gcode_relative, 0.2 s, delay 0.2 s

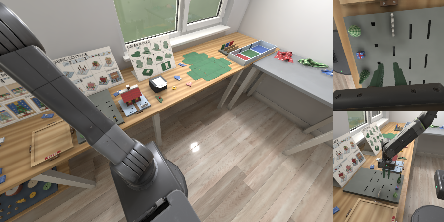R 529 131 102, 0 -1 -100, 100 0 0, 22. Base. Camera -106 -40 706, 51 -33 -80, -54 -84 0

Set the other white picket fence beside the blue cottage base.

G91 G1 X6.5 Y32.0 Z-13.9
